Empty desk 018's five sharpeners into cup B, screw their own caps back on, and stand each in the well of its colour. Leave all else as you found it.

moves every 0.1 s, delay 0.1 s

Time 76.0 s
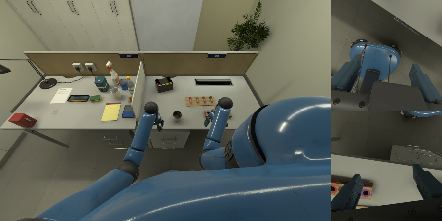C556 R585684351500600500406500467094e555650281 L482681341500600500594500534094e459642267

hold
B501498499
B503492496
B506483493
B508475489
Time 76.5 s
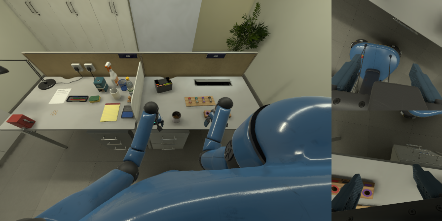C555 R585683351500600500406501467094e556650282 L483681341500600500594500534094e459642267

B511467485
B513460482
B516454480
B517449477
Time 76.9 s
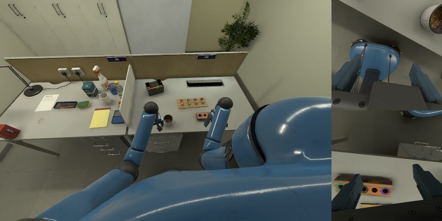C556 R585683351500600500406500467094e553650280 L483681341500600500594500534094e457642265

B518445475
B519441473
B520438472
B520436472
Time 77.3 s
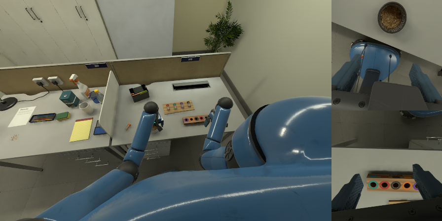C556 R585683351500600500406500467094e552650280 L483681341500600500594500534094e456642264

B521435471
B521436471
B520438472
B519441473
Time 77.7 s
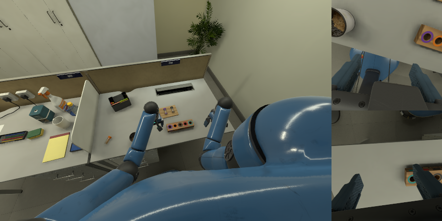C556 R585684351500600500406500467094e552650279 L482681341500600500594500534094e455642264

B518444475
B517449477
B515454479
B513461482
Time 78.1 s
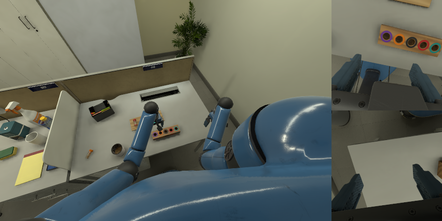C556 R584684351500600500406500467094e552650279 L482681341500600500594500534094e456642265

B511467485
R498498498 L498499498 B509475488
B506482492
B503491496
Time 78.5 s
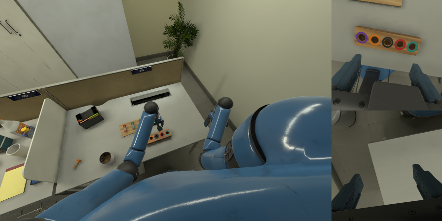C556 R584684351500600500406500467094e553650280 L482681341500600500594500534094e457642266

hold
hold
hold
hold
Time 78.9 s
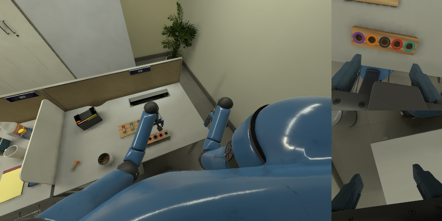C556 R585683351500600500406500467094e556650281 L483681341500600500594500534094e459642267

hold
hold
hold
hold
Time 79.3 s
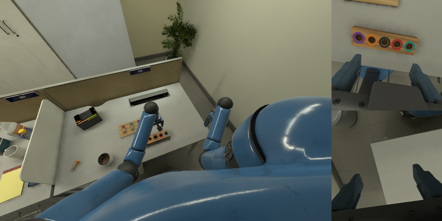C556 R585684351500600500406500467094e555650281 L482681341500600500594500534094e459642267

hold
R500491501508500499460 L494504506503500501460
R500483504515500499460 L489510516506499502460
R499477504516500505460 L481519527511498504460
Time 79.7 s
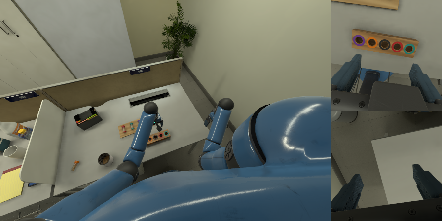C556 R585681351501600508406504467094e555650279 L481682343499600503594500534094e459642267

R498476503514499510460 L475527537515497506500
R498485502508499507462 L472533541517497507462
L471537541518497507500
R500500501 L473539538518497507500
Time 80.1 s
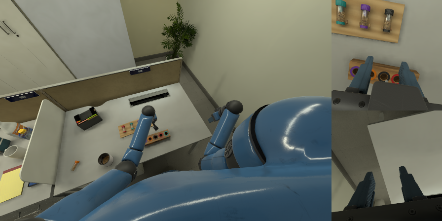C556 R584673353491597524406500466039e554651276 L470695359489596524593501538044e457642268

L478538534517497507500
L485529525513498505500
L492519514509499503500
L497509506
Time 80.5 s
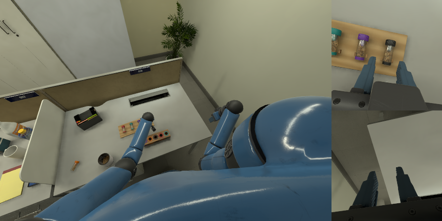C556 R584673353491597524406500466036e554651275 L461711373480587544591500542042e456641270

hold
L500499500501500500500
hold
L500501501
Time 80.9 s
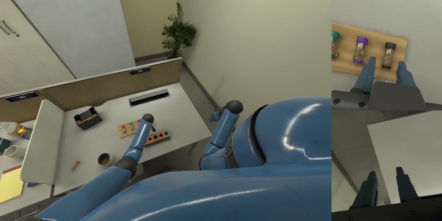C556 R584673353491597524406500466036e554651276 L461711373480587546591500542042e456641271

L501506503500501501500
L501512505
L500517507501501500500
L498519508501501500500
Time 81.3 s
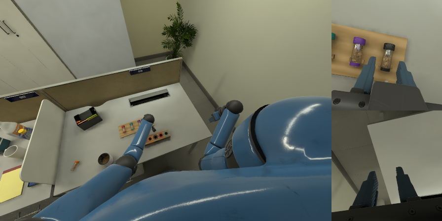C556 R584673353491597524406500466036e554651276 L461715375479586546591500541042e457640273

L497517508500501500500
L497513507
L498510506
L498508504500500500492
